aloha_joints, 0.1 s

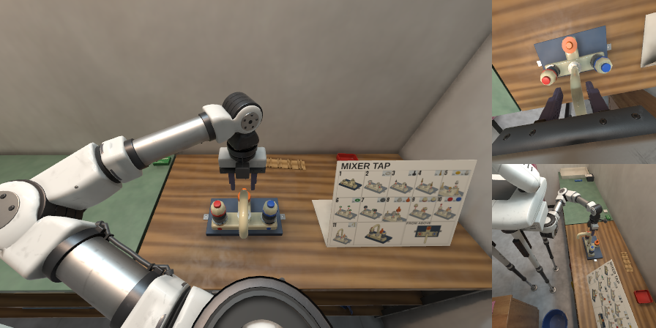R joints -82 100 72 130 70 97 117, 571 89 1038, 0 0 -100, 21 -98 0, 44. Torso joints 652. Base. Head 11 45. Camera 250 16 1446, 70 14 -70, 20 -98 0
[-1.432, 1.747, 1.253, 2.274, 1.230, 1.694, 2.042, 0.40, 0.652, 0.000, 0.000, 0.000, 0.197, 0.779]

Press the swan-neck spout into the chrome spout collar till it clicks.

[-1.432, 1.733, 1.277, 2.286, 1.253, 1.681, 2.038, 0.40, 0.652, 0.000, 0.000, 0.000, 0.200, 0.778]
